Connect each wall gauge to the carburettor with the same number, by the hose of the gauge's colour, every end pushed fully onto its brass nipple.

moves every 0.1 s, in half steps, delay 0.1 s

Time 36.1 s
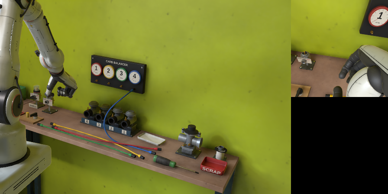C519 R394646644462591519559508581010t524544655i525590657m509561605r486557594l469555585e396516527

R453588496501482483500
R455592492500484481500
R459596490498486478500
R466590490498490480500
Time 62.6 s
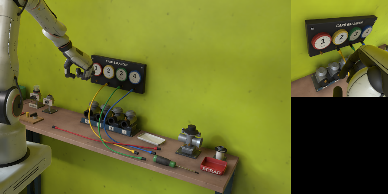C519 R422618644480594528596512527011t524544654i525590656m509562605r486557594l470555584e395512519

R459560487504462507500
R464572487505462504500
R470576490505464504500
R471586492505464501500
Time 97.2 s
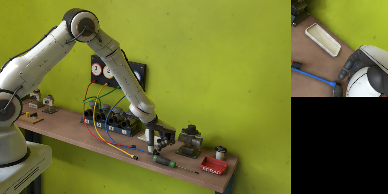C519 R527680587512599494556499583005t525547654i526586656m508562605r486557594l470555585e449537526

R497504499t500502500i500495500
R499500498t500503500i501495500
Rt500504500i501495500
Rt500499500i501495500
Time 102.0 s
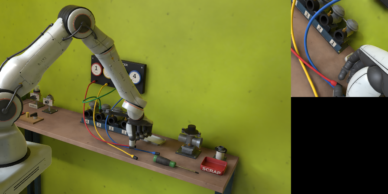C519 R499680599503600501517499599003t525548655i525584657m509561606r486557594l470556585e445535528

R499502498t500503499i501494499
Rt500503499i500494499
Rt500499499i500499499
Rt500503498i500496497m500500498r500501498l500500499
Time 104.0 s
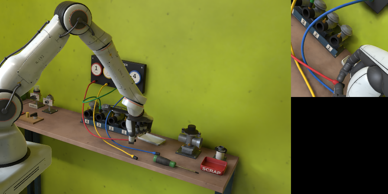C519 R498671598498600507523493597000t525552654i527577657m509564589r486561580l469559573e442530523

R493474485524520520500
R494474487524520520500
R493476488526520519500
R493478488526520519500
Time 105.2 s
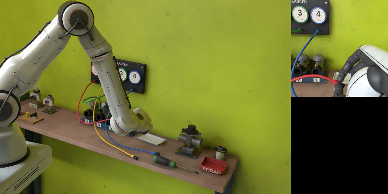C519 R492656597478573565571466562000t525552655i527577657m509564589r486561580l469559573e447531515

R489490513526520519500
R492490517525522518500
R491492520525522518500
R492494521525522518500
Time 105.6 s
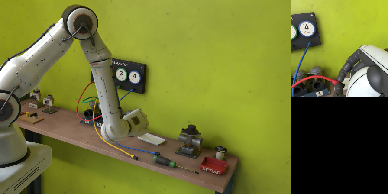C519 R491653601481556581584466543000t525552655i527577657m509564589r486561580l469559573e450535520

R493496523525520518500
R492498526525522518500
R494500529525522518500
R495500531526522517500
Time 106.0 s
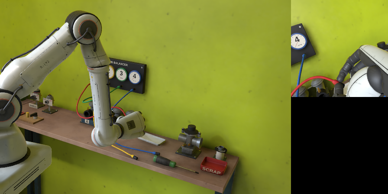C519 R490651607489538592593472523000t525552655i527577657m509564589r486561580l469559573e451540529

R497502530526522517500
R497504530526524517500
R497504530526524517500
R495504531526522517500
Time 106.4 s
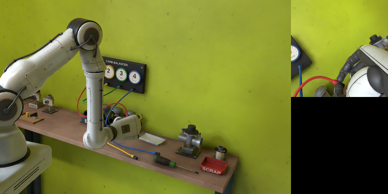C519 R491651613499522598598481505000t525552655i527577657m509564589r486561580l469559573e449546538

R495504531525522515500
R494506529525522515500
R491506531523520512500
R489504532519516507500
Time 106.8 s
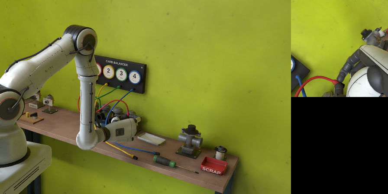C519 R491651620515502599599495485000t525552655i527577657m509564589r486561580l469559573e441556555

R490504537515512505500
R490504541
R491502543
R491502543
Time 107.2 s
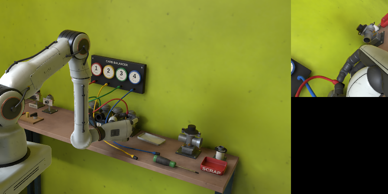C519 R489652629522494597598499478000t525553655i527577657m509564589r486561580l469559573e435560562

R493502535
R494500525
R497498511
hold
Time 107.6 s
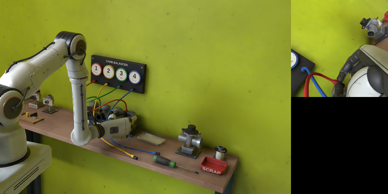C519 R488653636522494597598499478000t525553655i527577658m509564589r486561580l469559573e432561564

R499498498
hold
hold
R496498498501500502500
R492500495503500505500
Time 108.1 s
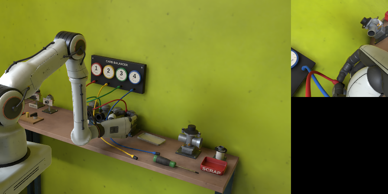C519 R488653636522494597598499478000t525553655i527577658m509564589r486561580l469559573e432561564

R494504494
R498506497501500502500
R499508498
R499510498
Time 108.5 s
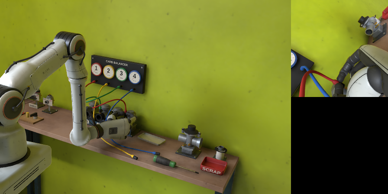C519 R487654636522493597598502478000t525553655i527577658m509564589r486561580l469559573e432561564

R499510498
R499506498
R499506498
R499508498
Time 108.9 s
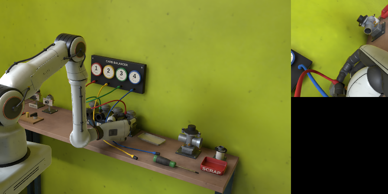C519 R487656636522493597598502478000t525553655i527577658m509564589r486561580l469559573e432563565

R499510498
R499510498
R499512498
R499514498
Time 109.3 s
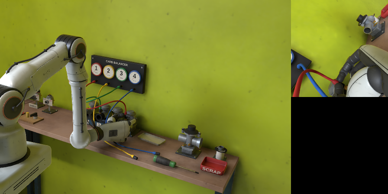C519 R487657636522492597598502478000t525553655i527577657m509564589r486561580l469559573e432565565

R499516498
R499516498
R498514497
R498516497
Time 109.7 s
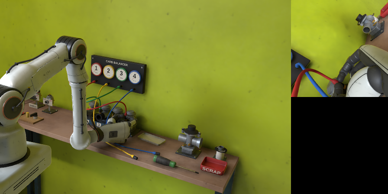C519 R487658636522492597598502478000t526553655i527577657m509564589r486561580l469559573e433566566

R498518497
R498522497
R500500500
R499498498
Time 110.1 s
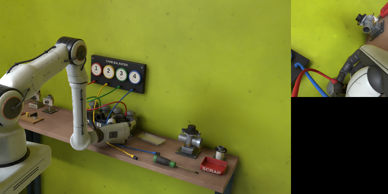C519 R487658636522493597598502478000t527552655i527577657m509564589r486561580l469559573e433566565

hold
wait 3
R497498499
hold
hold
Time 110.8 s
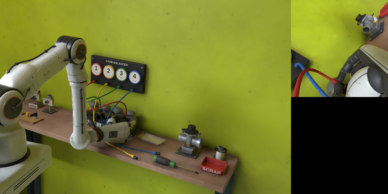C519 R487658636522493597598502478000t527553655i527577657m509564589r486561580l469559573e433565565

Rt501522487i504478485m500500501r500500501
R499500498t499510494i501491493m500498507r500497504l501498505
Rt498496500i499506498m500501510r500497509l502496507
Rt498491501i498512499m500499513r500498507l501498506
Rt498490501i498513500l500499503
Rt499492500i499507501m499498506r500500503l500500502
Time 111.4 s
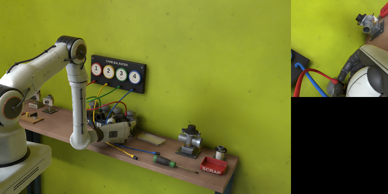C519 R487658636522493597598502478003t525549655i526583656m509563600r486558588l470556579e433566565

R499498498r500500503l500500502
Ri500499500m500500501r500500503l500500502
Ri500499500r500500503l500500503
Rr500500503
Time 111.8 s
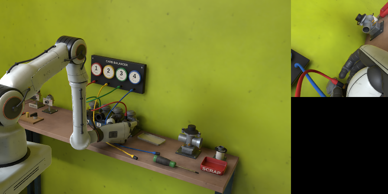C519 R487658636522493597598502478013t524541655i525590656m509561605r486558591l469556582e433566566

Rt500501500l501500502
R498498497
R498496492t500501500
R497494483t500501500
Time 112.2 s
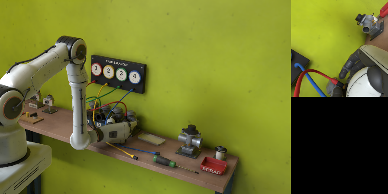C519 R487658635522493597598502478012t524542655i525590657m509562605r486558594l470556585e433565565

R498490473497500499500t500501500
R499486463495498499500t500501500
R507484461488492496500t500501500
R516482460480488494500
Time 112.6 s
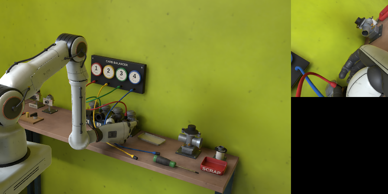C519 R487657631522496598598501478011t524543655i525590657m509562605r486558594l470556585e434562563

R522484459474484492500
R523486458470482490500
R525486457469482488500
R525486457468482486500
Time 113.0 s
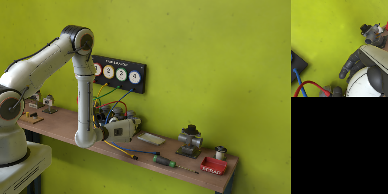C519 R490655622512513599599492489011t524543655i525590657m509562605r486558594l470556585e442552551

R523488458468482486500
R525490459469482488500
R525492459468482486500
R526492461468482486500
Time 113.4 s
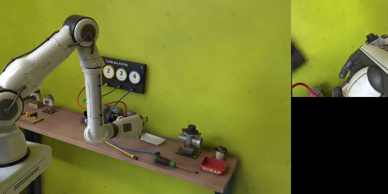C519 R495654613501534594598482505011t524543655i525590657m509562605r486558594l470556585e447542536

R527496463468482486500
R528498465468482486500
R527500467468482486500
R526500470468482486500
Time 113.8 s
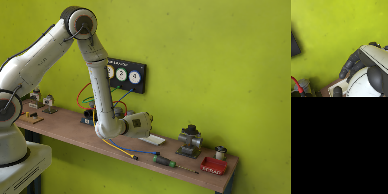C519 R501655605494555583594476523011t524543655i525590657m509562605r486558594l470556585e447534524

R527504472467482485500
R527506474468484486500
R528508476467484487500
R527508479467484487500
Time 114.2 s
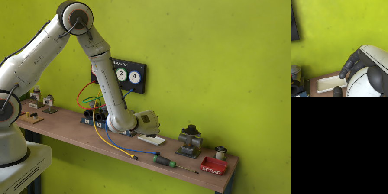C519 R507657598490574567587474542011t524543655i525590657m509562605r486558594l470556585e445530517

R526510482468484486500
R526512484467484485500
R527514486467484485500
R526514489467484485500
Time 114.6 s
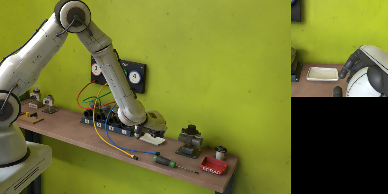C519 R514661592492590543577478560011t524543655i525590657m509562605r486558594l470556585e443528516

R526518489467486485500
R525520492467486485500
R525522494469486484500
R525522494469486484500
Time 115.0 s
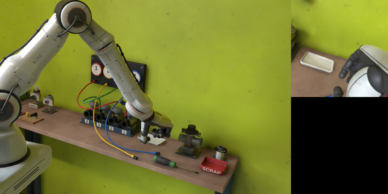C519 R520666589498597522569486571011t524544655i525590657m509562605r486558594l470556585e444529518

R525524494469486484500
R523524495472488484500
R517528497478490487500
R512530500486494492500
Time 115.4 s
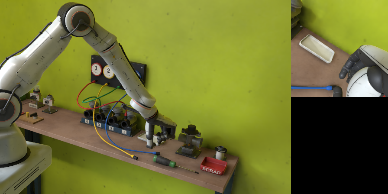C519 R526672587509600498559496581011t524544655i525590657m509562605r486558594l470556585e446533524

R506526499493496497500
R502516499
R499506498
hold
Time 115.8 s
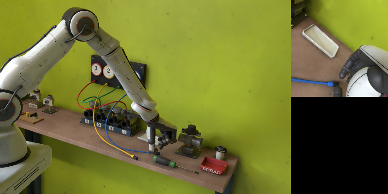C519 R528678587511599494557499582011t524544655i525590657m509562605r486558594l470556585e448536525

hold
hold
R501498497501496497500
R503498498501492497500
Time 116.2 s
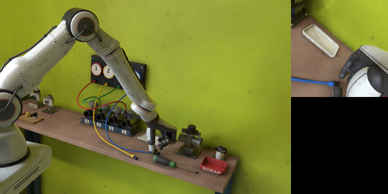C519 R528678587511599494557499582011t524543655i525590657m509562605r486558594l470556585e448536525

R505498497499488498500
R508498498499484498500
R507498496499484498500
R505498497500488500500
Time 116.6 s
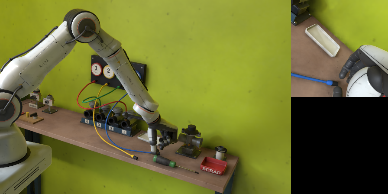C519 R530678586514599495548498588011t524544655i525590657m509562605r486558594l470556585e450537524

hold
R501498497
hold
hold
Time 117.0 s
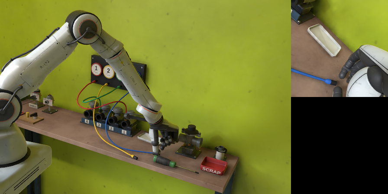C519 R530678586514599495545498589011t524544655i525590657m509562605r486558594l470556585e451538524

hold
R488502507500498500500t500504500i501495500
R479510512
R480516510t500504500i500495500
R489516505501500502500t500503500i500495500
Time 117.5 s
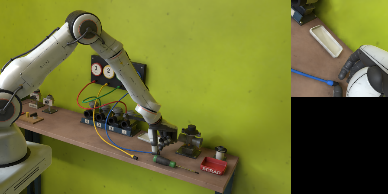C519 R528680588513599495544499590005t524547655i526586657m509562605r486558594l470556585e451538525

R494510501i500495500
Rt500503500i501495500
Rt500498500i501495500
Ri500495500
